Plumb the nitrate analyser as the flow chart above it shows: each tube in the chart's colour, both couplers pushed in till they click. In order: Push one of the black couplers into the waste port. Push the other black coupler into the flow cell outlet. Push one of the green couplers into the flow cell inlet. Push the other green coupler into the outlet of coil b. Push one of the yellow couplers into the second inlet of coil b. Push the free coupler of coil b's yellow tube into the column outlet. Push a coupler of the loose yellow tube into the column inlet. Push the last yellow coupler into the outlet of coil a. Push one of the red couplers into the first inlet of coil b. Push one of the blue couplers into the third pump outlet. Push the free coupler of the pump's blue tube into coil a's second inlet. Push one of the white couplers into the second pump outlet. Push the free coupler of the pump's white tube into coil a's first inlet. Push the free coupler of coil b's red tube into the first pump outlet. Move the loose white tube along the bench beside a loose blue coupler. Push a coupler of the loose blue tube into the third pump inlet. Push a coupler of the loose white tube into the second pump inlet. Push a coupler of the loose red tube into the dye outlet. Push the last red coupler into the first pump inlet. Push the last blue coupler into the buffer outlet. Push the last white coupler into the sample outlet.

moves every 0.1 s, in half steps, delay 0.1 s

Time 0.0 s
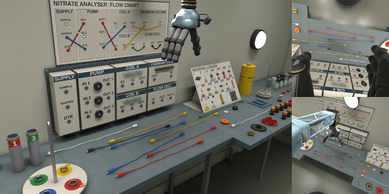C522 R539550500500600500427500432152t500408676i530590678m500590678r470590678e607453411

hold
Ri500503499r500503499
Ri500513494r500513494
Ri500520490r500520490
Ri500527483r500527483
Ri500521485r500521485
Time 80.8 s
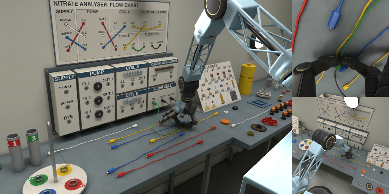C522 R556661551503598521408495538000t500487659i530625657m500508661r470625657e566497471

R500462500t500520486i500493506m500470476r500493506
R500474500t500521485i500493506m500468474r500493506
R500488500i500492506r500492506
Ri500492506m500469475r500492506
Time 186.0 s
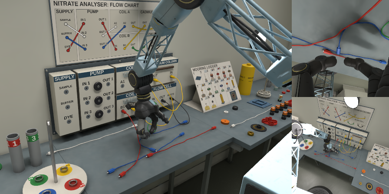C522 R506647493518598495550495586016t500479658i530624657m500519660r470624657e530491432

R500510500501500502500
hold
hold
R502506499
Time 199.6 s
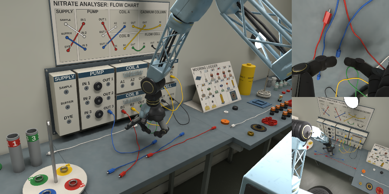C522 R510649503504598517413495549016t500479658i530625657m500519660r470624657e546483443

R500508500
R500518500
R501534497
R501546497502502499500
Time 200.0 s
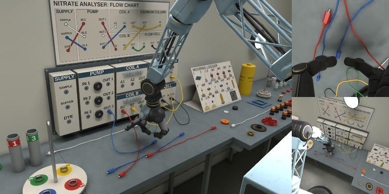C522 R510653503504598517413495548016t500479658i530625657m500519660r470624657e545486444

R501554497
R497550499
R500538500
R500526500
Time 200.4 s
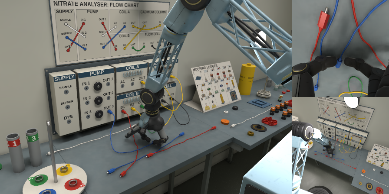C522 R510663503504598518413495549016t500479658i530625657m500519660r470625657e539493446

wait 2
Rt500499501
hold
Rt500500501m500498500
Rt500504501m500495500
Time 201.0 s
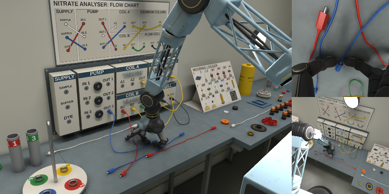C522 R510664503504598518413495549015t500480657i530625657m500519660r470625657e539494447

Rm500495500
Rm500495500
Rt500503501m500495500
Rt500503501m500495500
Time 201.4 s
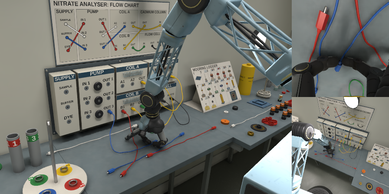C522 R510664503504598518413495549005t500484657i530625657m500513660r470625657e539494447

Rt500503501m500495500
Rt500503501m500495500
Rt500498500m500494499
R500504500t500502499i500499501m500494497r500499501
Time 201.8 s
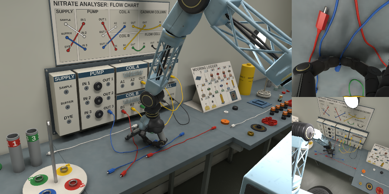C522 R510664503504598518413495549000t500486658i530625657m500509661r470625657e539494447

Rt500503498i500497503r500497503
Ri500495504m500495497r500496503
Rr500495504
hold
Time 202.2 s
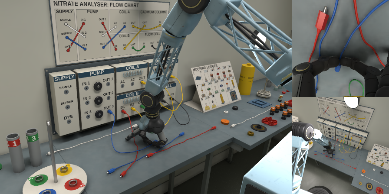C522 R510664503504598518413495549000t500486657i530619661m500508660r470620661e539494447

R500502500i500498501r500498502
R500494500
R500484500
R500468500i500500501r500499501
R500456500i500500501r500499501
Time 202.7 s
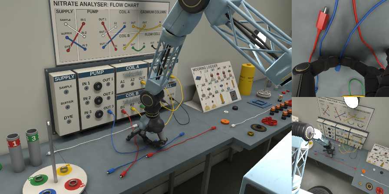C522 R510662503504598518413495549000t500486657i530618662m500508660r470618662e540491446

R500460500i500498502r500498501
R500472500i500498501r500498502
R500488500
Ri500499501r500499501
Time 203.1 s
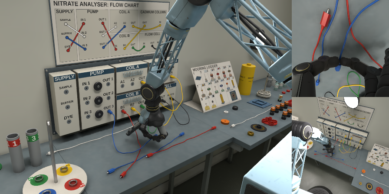C522 R510655503504598518413495549000t500486657i530616664m500508660r470617664e543487444

Ri500499501r500501499
hold
R502498499r500499500
R502484499
R501466502
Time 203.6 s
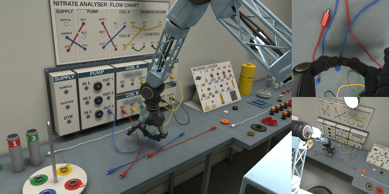C522 R510655503504598518413495549000t500486657i530615665m500508660r470616664e543486443

R499438503
R499416507498496501500
R494400520498480501500
R491400537500460500500
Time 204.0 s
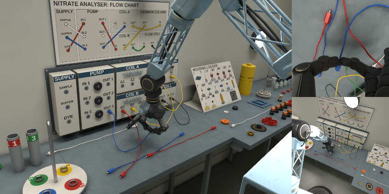C522 R510641504503598518412495547000t500486657i530615665m500508660r470615665e552477441

R482418561499440498500
R474436578499428498500r500501500
R469444585502422499500i500501499r500502499
R469438580504420500500
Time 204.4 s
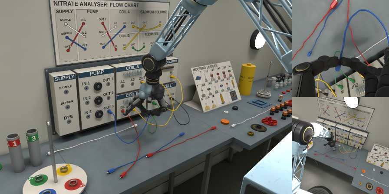C522 R505625517497598518400496505000t500486657i530615665m500508660r470616664e567474449

R465432578507418501500i500502499r500501499
R464434580509420500500
R465444582509430500500i500501499
R466456580509442500500i500503498
